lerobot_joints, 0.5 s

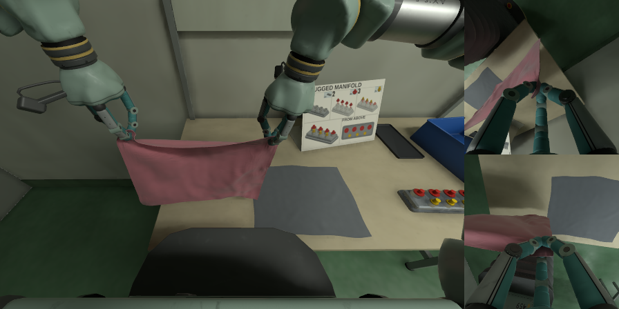R joints 117 35 -90 115 -96 104 -16, 403 -95 335, 2 14 -99, -42 -90 -14, 0, tips 0 -6 148, 6 3 149, -9 5 149. L joints 126 52 -98 115 -103 120 105, 397 250 355, 2 -2 -100, 13 99 -2, 0, tips 0 3 148, 8 -7 148, -7 -4 148. Torso joints 390. Base. Head 0 48. Camera 104 1 603, 67 0 -75, 0 -100 0
{"right_j1.pos": 116.6, "right_j2.pos": 34.6, "right_j3.pos": -90.1, "right_j4.pos": 114.9, "right_j5.pos": -96.5, "right_j6.pos": 103.6, "right_j7.pos": -16.1, "right_grip.pos": 0, "right_thumb_x.pos": 0.0, "right_thumb_y.pos": -5.7, "right_thumb_z.pos": 148.1, "right_index_x.pos": 5.8, "right_index_y.pos": 2.6, "right_index_z.pos": 149.2, "right_middle_x.pos": -8.7, "right_middle_y.pos": 5.0, "right_middle_z.pos": 149.4, "left_j1.pos": 126.0, "left_j2.pos": 51.9, "left_j3.pos": -98.5, "left_j4.pos": 115.2, "left_j5.pos": -103.1, "left_j6.pos": 120.3, "left_j7.pos": 105.4, "left_grip.pos": 0, "left_thumb_x.pos": 0.0, "left_thumb_y.pos": 3.3, "left_thumb_z.pos": 148.1, "left_index_x.pos": 8.2, "left_index_y.pos": -6.7, "left_index_z.pos": 148.5, "left_middle_x.pos": -6.7, "left_middle_y.pos": -4.4, "left_middle_z.pos": 148.3, "t1.pos": 389.8, "forward.pos": 0.0, "left.pos": 0.0, "turn_left.pos": 0.0, "pan.pos": 0.0, "tilt.pos": 48.0}

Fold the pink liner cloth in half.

{"right_j1.pos": 121.9, "right_j2.pos": 29.8, "right_j3.pos": -92.9, "right_j4.pos": 113.0, "right_j5.pos": -95.6, "right_j6.pos": 111.2, "right_j7.pos": -19.5, "right_grip.pos": 11, "right_thumb_x.pos": 0.0, "right_thumb_y.pos": 11.4, "right_thumb_z.pos": 138.1, "right_index_x.pos": -17.1, "right_index_y.pos": -10.3, "right_index_z.pos": 133.3, "right_middle_x.pos": 14.9, "right_middle_y.pos": -8.8, "right_middle_z.pos": 133.6, "left_j1.pos": 126.2, "left_j2.pos": 52.4, "left_j3.pos": -98.7, "left_j4.pos": 117.9, "left_j5.pos": -102.5, "left_j6.pos": 120.1, "left_j7.pos": 96.8, "left_grip.pos": 9, "left_thumb_x.pos": 0.0, "left_thumb_y.pos": -13.6, "left_thumb_z.pos": 138.0, "left_index_x.pos": -12.2, "left_index_y.pos": 7.4, "left_index_z.pos": 134.7, "left_middle_x.pos": 13.5, "left_middle_y.pos": 7.7, "left_middle_z.pos": 134.2, "t1.pos": 389.8, "forward.pos": 0.0, "left.pos": 0.0, "turn_left.pos": 0.0, "pan.pos": 0.0, "tilt.pos": 48.0}
